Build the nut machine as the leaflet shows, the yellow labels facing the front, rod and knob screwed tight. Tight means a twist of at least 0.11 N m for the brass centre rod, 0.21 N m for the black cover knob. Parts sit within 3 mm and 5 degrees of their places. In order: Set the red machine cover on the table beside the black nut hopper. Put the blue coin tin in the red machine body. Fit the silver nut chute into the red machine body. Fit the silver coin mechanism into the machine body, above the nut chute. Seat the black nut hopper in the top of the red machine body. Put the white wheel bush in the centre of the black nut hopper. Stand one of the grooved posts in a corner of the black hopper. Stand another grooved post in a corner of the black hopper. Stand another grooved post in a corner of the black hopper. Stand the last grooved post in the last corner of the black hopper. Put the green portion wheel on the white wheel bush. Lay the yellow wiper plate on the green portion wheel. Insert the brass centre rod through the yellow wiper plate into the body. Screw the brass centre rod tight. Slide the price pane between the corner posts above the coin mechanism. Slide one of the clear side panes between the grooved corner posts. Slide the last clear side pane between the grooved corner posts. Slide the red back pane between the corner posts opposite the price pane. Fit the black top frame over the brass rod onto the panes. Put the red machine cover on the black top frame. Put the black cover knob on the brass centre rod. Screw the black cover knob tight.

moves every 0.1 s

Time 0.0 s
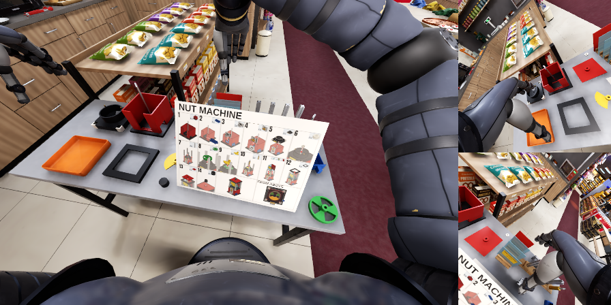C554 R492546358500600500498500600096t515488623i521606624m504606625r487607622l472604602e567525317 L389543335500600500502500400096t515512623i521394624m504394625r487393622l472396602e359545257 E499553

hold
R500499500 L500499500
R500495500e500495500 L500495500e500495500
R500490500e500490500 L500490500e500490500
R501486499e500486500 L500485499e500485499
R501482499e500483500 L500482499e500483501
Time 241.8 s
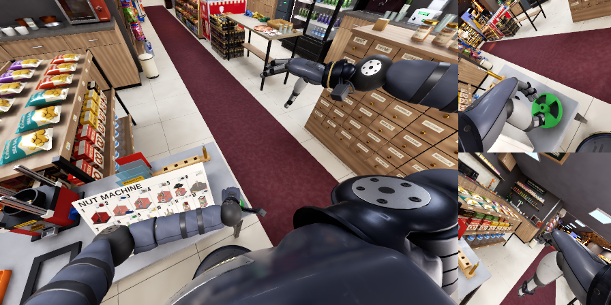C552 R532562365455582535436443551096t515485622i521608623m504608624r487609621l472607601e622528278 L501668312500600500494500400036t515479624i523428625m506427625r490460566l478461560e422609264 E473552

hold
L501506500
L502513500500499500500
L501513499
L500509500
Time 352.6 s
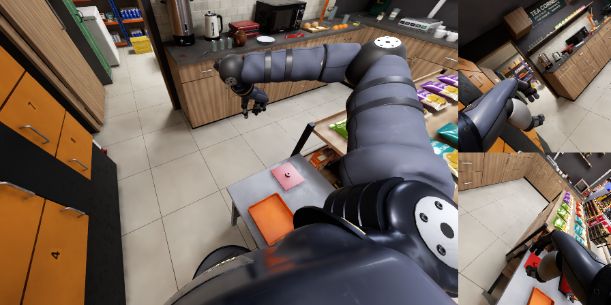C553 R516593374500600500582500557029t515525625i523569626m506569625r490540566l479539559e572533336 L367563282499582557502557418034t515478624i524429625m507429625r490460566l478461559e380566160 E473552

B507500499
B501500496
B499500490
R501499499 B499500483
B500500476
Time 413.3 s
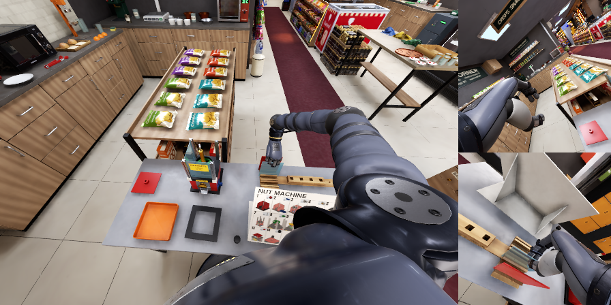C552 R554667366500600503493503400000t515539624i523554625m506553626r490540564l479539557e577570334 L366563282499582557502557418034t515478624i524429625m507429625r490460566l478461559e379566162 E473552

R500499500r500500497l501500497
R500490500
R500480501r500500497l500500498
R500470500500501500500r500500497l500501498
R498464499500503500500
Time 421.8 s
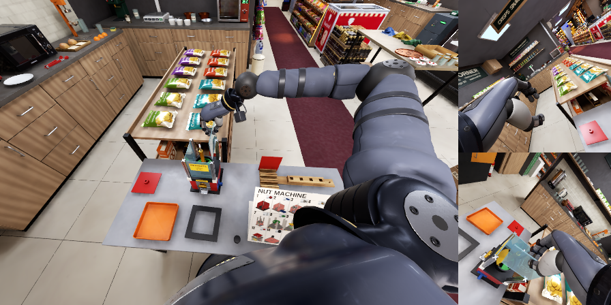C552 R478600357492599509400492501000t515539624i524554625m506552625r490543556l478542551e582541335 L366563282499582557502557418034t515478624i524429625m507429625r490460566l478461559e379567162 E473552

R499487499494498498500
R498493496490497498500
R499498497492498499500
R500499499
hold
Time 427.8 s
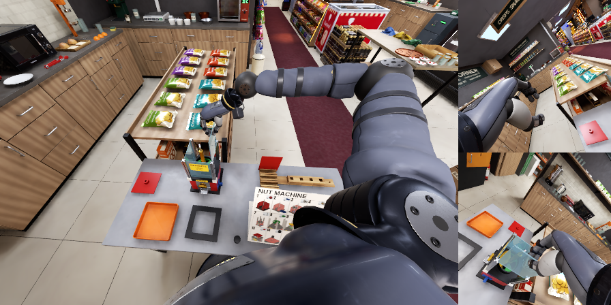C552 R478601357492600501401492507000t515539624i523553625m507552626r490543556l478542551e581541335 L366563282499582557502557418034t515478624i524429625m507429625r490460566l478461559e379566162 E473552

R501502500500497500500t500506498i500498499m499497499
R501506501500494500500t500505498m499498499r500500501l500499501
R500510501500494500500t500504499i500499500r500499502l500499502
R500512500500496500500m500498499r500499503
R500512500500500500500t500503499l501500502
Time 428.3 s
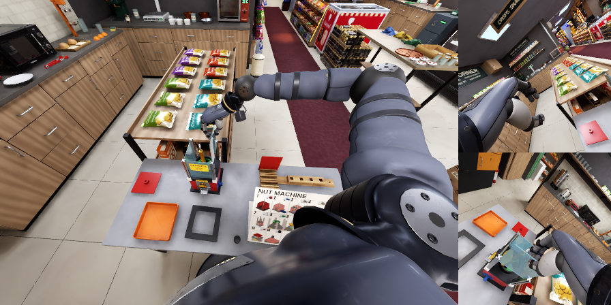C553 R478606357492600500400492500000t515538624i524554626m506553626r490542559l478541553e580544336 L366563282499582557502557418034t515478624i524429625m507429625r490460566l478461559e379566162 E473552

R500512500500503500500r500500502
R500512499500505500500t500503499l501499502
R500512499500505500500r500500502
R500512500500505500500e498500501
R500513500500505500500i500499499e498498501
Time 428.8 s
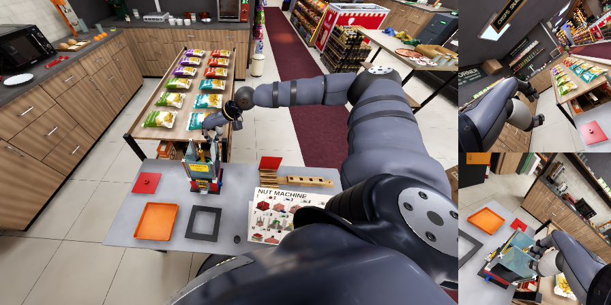C552 R478613357492600501401492509000t515538624i524554626m506553626r490541561l479540555e579546336 L366563282499582557502557418034t515478624i524429625m507429625r490460566l478461559e379567162 E473552

R500512500500505500500
R500512500500504500500
R500512500500500500500l500500501
R501512500501496501500r500499501
R501512500501495501500
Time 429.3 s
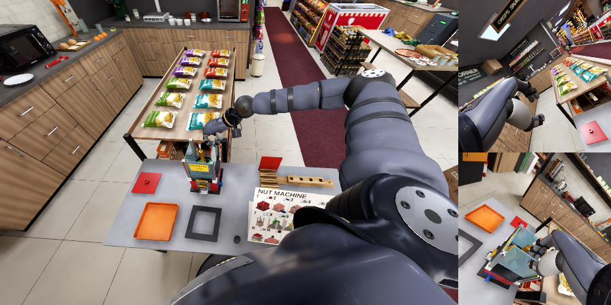C552 R478620357492600501401491509000t515538624i524554625m506553626r490541562l479540556e578547337 L366563282499582557502557418034t515478624i524429625m507429625r490460566l478461559e379567162 E473552

R501513500500496500500
R500513500
R500513500500499500500
R500512500
R500510500
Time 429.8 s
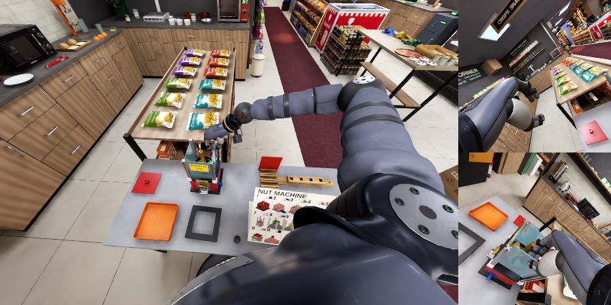C552 R478627357492600501401492506000t515538624i524554625m506553626r490541562l479540556e577551338 L366563282499582557502557418034t515478624i524429625m507429625r490460566l478461559e379567162 E473552

R500508500
R500507500
R500506500e496498502
R500506500e498500501
R500505500e500502500
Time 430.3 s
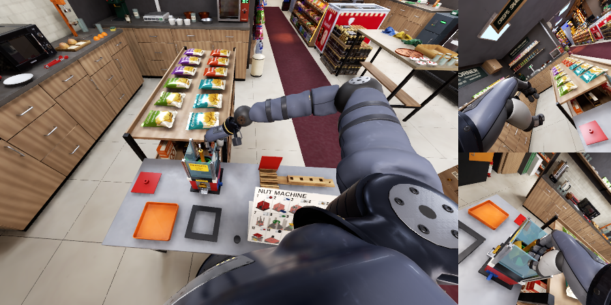C553 R478631357492600501401492506000t515538624i524554625m506553626r490541562l479540556e576552338 L366563282499582557502557418034t515478624i524429625m507429625r490460566l478461559e379567162 E473552

R501506499
R500506500
R500506500
R500504500
hold
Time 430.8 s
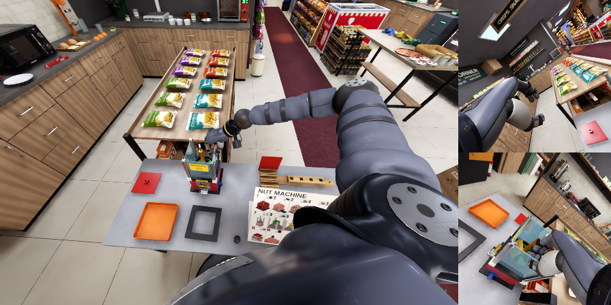C552 R478633357492600501401492506000t515538624i524554625m506553626r490541562l479540556e575554338 L366563282499582557502557418034t515478624i524429625m507429625r490460566l478461559e379566162 E473552

hold
Rt500501500i500499500m500499500
R500500501t501500500i500500501m500499500
Rt500498500i500502500m500502500
Rt500497500i500503500m500503500
R500500500t499496500i500504500m500505500
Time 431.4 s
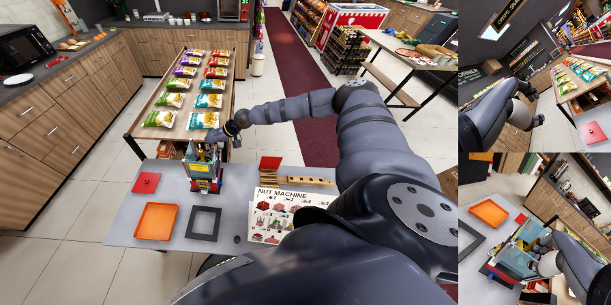C552 R478633357492600501401492506005t515536624i524556625m506555626r490541562l479540556e575554338 L366563282499582557502557418034t515478624i524429625m507429625r490460566l478461559e379566162 E473552

Rt500494500i500506500m500509500r500500501l500500501
Rt500496500i500505500m500507499r500500502l500500502
Ri500504500
R500498500r500500502
R500488500l500500501
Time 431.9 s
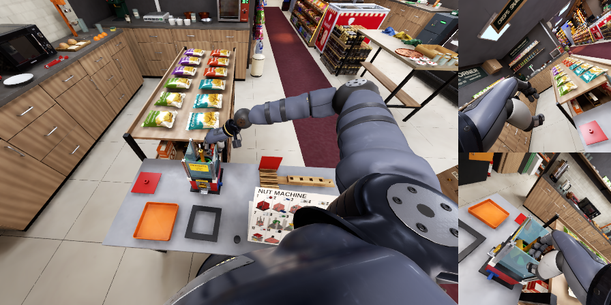C552 R478632357492600501401492506016t515531624i524562625m506563625r490540565l479540558e575553338 L366563282499582557502557418034t515478624i524429625m507429625r490460566l478461559e379566162 E473552

R500477500
R500467500r500500501
R501462499e507482497 Le500500500
R500466499
R500476500
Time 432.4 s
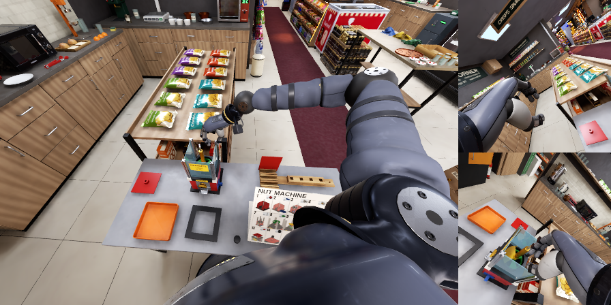C552 R478615357492600501401491506017t515531624i524562625m506563625r490540566l478540559e578546337 L366563282499582557502557418034t515478624i524429625m507429625r490460566l478461559e379566162 E473552

R500488500
hold
hold
R500500500
B500500499
B500500490
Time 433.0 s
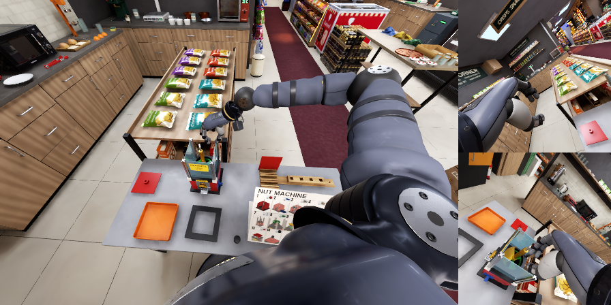C552 R478613357492600501401492506017t515531624i524562625m506563625r490540566l478540559e579545337 L366563282499582557502557418034t515478624i524429625m507429625r490460566l478461559e379566162 E473552

B500500473
R502500501 L501500501 B500500455
L503499503 B500500444
L503499503 B500500440
B500500442
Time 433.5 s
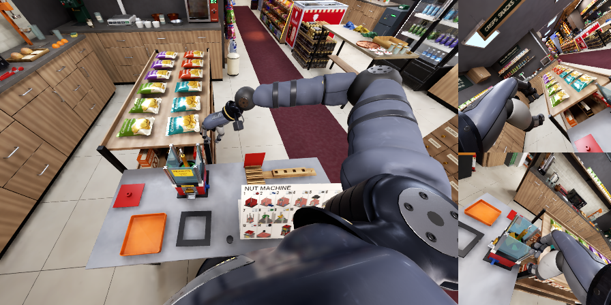C553 R478613357492600501401492506017t515531624i524562625m506563625r490540566l478540559e579545336 L367563282499582557502557418034t515478624i524429625m507429625r490460566l478461559e379566162 E473552

R500500499 B500500451
B500500467
L498500497 B500500486
R497500499 L498500497
hold
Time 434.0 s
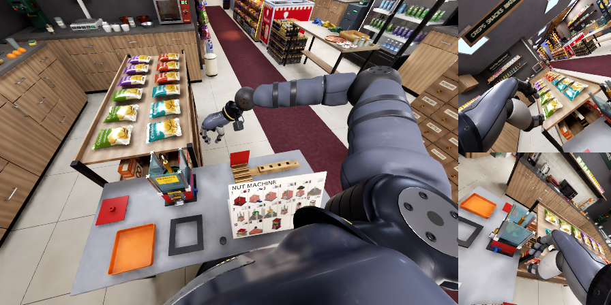C552 R478613357491600501401491506017t515531624i524562625m506563625r490540566l478540559e579545337 L366563282499582557502557418034t515478624i524429625m507429625r490460566l478461559e379566162 E473552

hold
hold
hold
R507506505500503500500t500499500i500501500m500501500
R514514510500508500500
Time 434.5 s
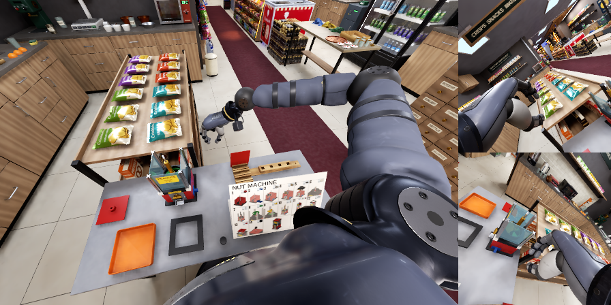C553 R478613358492600501401492506017t515531624i524562625m506563625r490540566l478540559e579546336 L366563282499582557502557418034t515478624i524429625m507429625r490460566l478461559e379567162 E473552

R520520515500515500500i500501500
R525524519500521499500
R527526520500526499500
R527526520500530500500
R526526520500531500500
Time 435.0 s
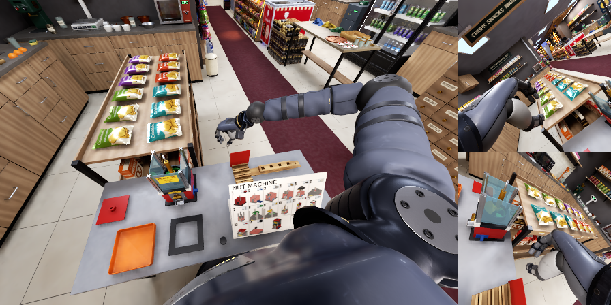C552 R492627368494600503412493547019t515530624i524564625m506564625r490540566l478540559e586549333 L366563282499582557502557418034t515478624i524429625m507429625r490460566l478461559e379567162 E473552

R526525520500531499500
R526525520500531499500
R525526520500531499500
R525530520500531500500
R523534519500530500500e490518503
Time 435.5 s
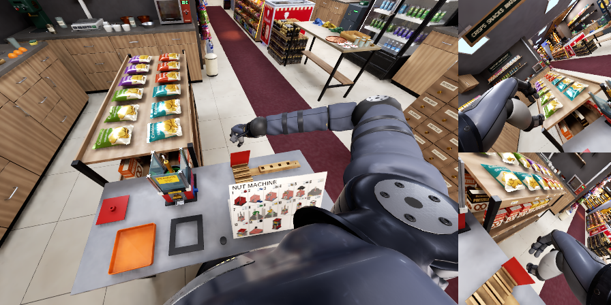C552 R506642379497600505453494588019t515530624i524564625m506564625r490540566l478540559e588561331 L366563282499582557502557418034t515478624i524429625m507429625r490460566l478461559e379567162 E473552

R516538513500525499500
R507538507500518499500
R502532502500510500500
R500523500500503500500
R501512499
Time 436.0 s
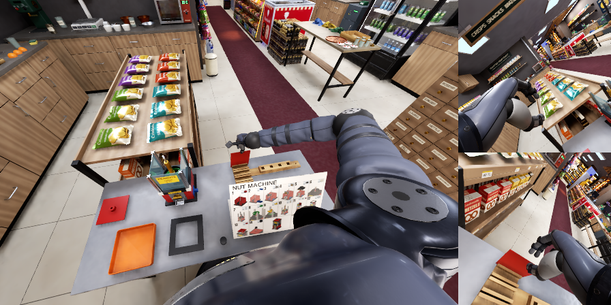C553 R510660383499600505479495598019t515530624i524564625m506564625r490540566l478540559e581571332 L366563282499582557502557418034t515478624i524429625m507429625r490460566l478461559e379567162 E473552

hold
hold
hold
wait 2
R499500500
hold
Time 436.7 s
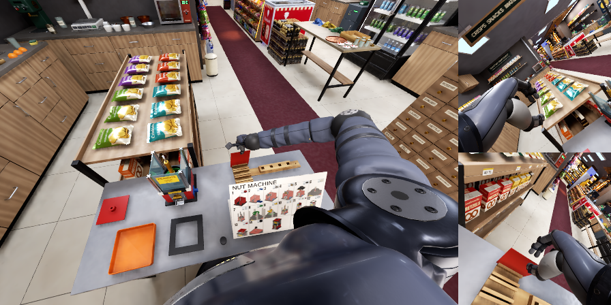C552 R510661383499600505479495598019t515530624i524564625m506564625r490540566l478540559e581571332 L366563282499582557502557418034t515478624i524429625m507429625r490460566l478461559e379567162 E473552

hold
hold
R501508502
R502515503500501500500
R501516502
R500513501
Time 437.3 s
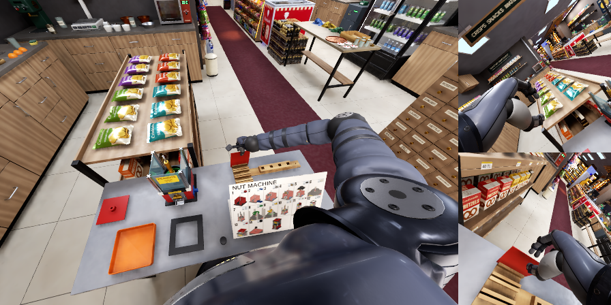C552 R511666384499600505479495598019t515530624i524564625m506564625r490540566l478540559e579574332 L366563282499582557502557418034t515478624i524429625m507429625r490460566l478461559e379567162 E473552

R500508500
R501505500
R500502500
hold
hold
Rt500504500i500496500m500496500
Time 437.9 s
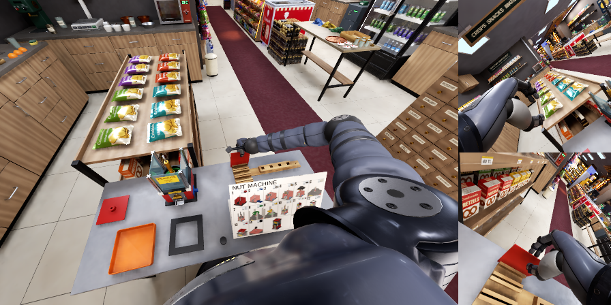C552 R511669384499600505479495598019t515530624i524563625m506564625r490540566l478540559e578576332 L366563282499582557502557418034t515478624i524429625m507429625r490460566l478461559e379567162 E473552

Rt500505500i500495500m500495500
Rt500505500i500494500m500495500
Rt500504500i500494500m500495500
Rt500504500i500494500m500495500
Rt500504500i500494500m500495500
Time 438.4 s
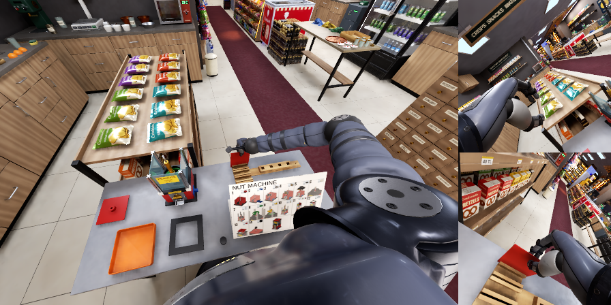C552 R511669384499600505479495598003t515537624i524554626m506555625r490540566l478540559e578576332 L366563282499582557502557418034t515478624i524429625m507429625r490460566l478461559e379567162 E473552

Rt500504500i500495500m500495500
Rt500502500i499498499m500498500
Rt501505498i499497498m500499499r500500499
Rt501509497i498496498m500498498r500500497l501500498
hold
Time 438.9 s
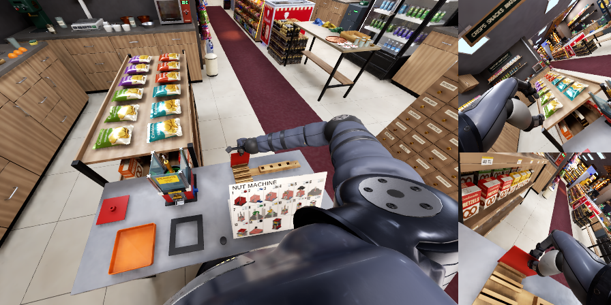C552 R511669384499600505480495598000t515537625i523551626m506552625r490540564l479540558e578576332 L366563282499582557502557418034t515478624i524429625m507429625r490460566l478461559e379567162 E473552

Rt501511497i500497499m500496499r500500497l501500497
Rr500500497
Rm499497499l500500498
Rr500500497l500500498
R500498500e499496502
R500490500r499500497l500501498
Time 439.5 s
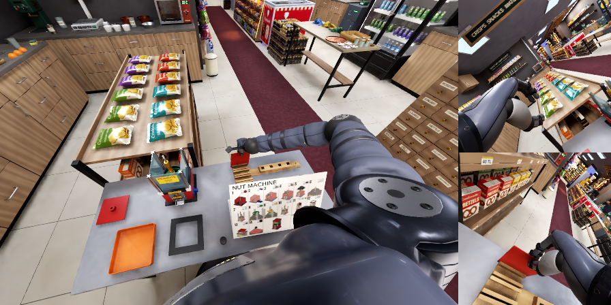C552 R511668384499600505480495598000t515537625i524550626m506552625r491540560l479540554e578575332 L366563282499582557502557418034t515478624i524429625m507429625r490460566l478461559e379567162 E473552

R500479500
R500469500
R500462499r500501499l500501498
R500453500500500499500e513475500
R500446500
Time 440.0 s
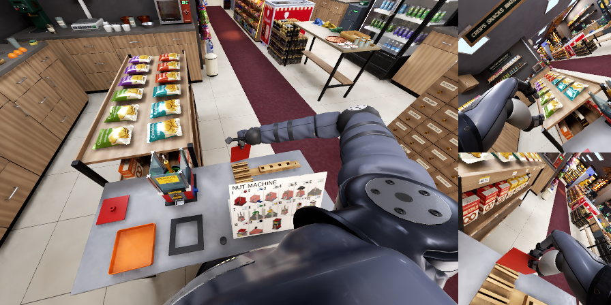C552 R510650384499600505480495598000t514537625i524550626m506552625r490541557l478541552e583566332 L366563282499582557502557418034t515478624i524429625m507429625r490460566l478461559e379567162 E473552

R500442500r500502499
R500441500
R500440500500501499500e509477497
R499440500e506478498
R498440500500500499500e505479498
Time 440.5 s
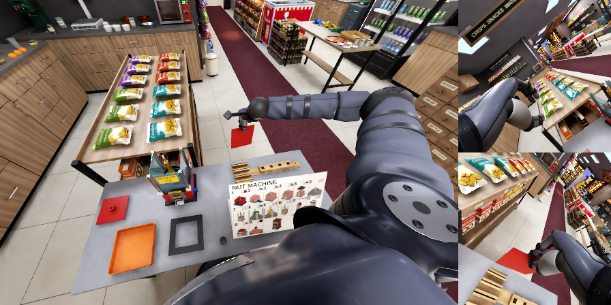C552 R510618384500600506480494598000t514537625i524550626m506552625r490543556l478541551e590553330 L366562282499582557502557418034t515478624i524429625m507429625r490460566l478461559e379566162 E473552

R496441499500500498500e501481501
R490441498e494482504
R483444495e487482508
R473450492500501499500e478480513
R463459490
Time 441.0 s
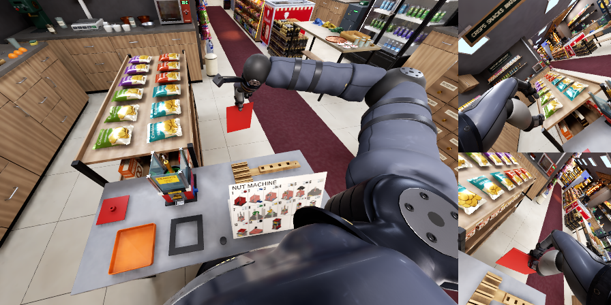C552 R503587382502600506481494598000t514537625i524550626m506552625r490543556l478541551e585543333 L366563282499582557502557418034t515478624i524429625m507429625r490460566l478461559e379567162 E473552

R452473487500501499500
R445486485500500498500
R443495485500500498500e444491518
R443499484500501499500e444490513
R443500483
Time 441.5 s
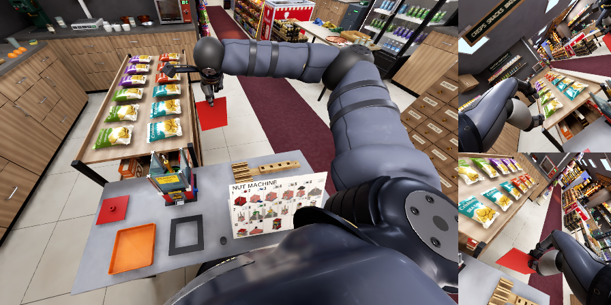C553 R474579374505600506482495598000t514537625i524550626m506552625r490543556l478541551e558536342 L366562282499582557502557418034t515478624i524429625m507429625r490460566l478461559e379566162 E473552

R443499483
R443500483500500499500
R443500483e440496496
R442500483501500499500e441496491
R443501484e440497486
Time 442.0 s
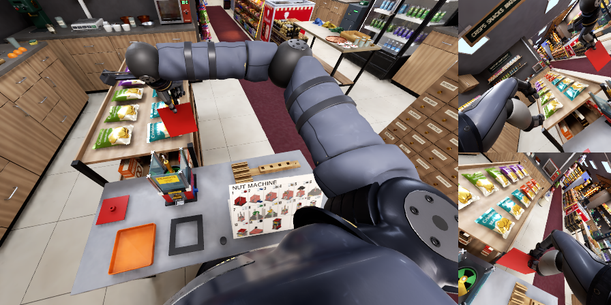C553 R443579364507600506482495598000t514537625i524550626m506553625r490543556l478541551e525535342 L366563282499582557502557418034t515478624i524429625m507429625r490460566l478461559e379566162 E473552

R446506484501501500500
R453512486
R473527492500500500500
R492537498
R502534502t503511497i499498499m500495498
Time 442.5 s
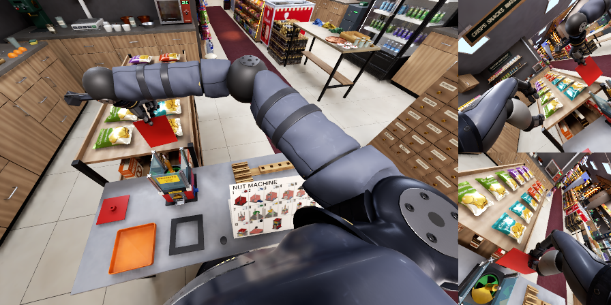C552 R423590359508599506483495598000t514538625i524550626m506553625r490543556l478541551e506541335 L367563282499582557502557418034t515478624i524429625m507429625r490460566l478461559e380567162 E473552

R503524502e500509501
R502512501e501503501
R500503499
hold
hold
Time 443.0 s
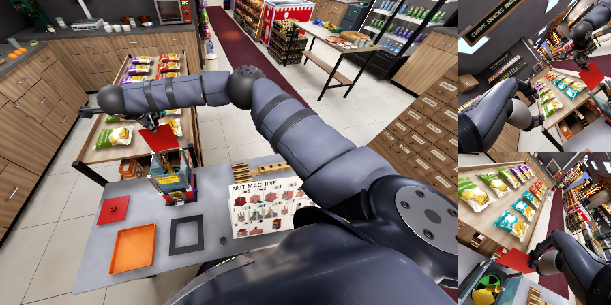C552 R423598359508600506483495598000t515537625i524550625m506552625r490543556l478541551e505545336 L366564282499582557502557418034t515478624i524429625m507429625r490460566l478461559e380567162 E473552

hold
hold
hold
R501499500
hold
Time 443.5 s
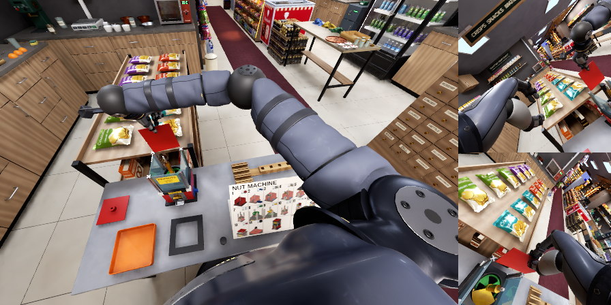C553 R423598359508600506483495598000t515537625i524550625m506552625r490543556l478541551e505544336 L366563282499582557502557418034t515478624i524429625m507429625r490460566l478461559e379567162 E473552

hold
hold
R499500502500504499500
R498500503499507498500
R498500502499507497500
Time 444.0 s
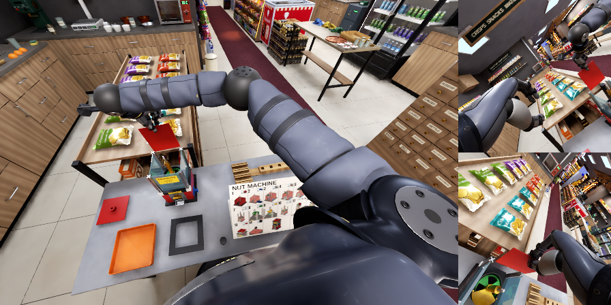C553 R423598360510599505489496599000t515537625i524550625m506552625r490543556l478541551e503545334 L366563282499582557502557418034t515478624i524429625m507429625r490460566l478461559e379567162 E473552

R498500501499506498500
R499500501499504499500
hold
hold
hold
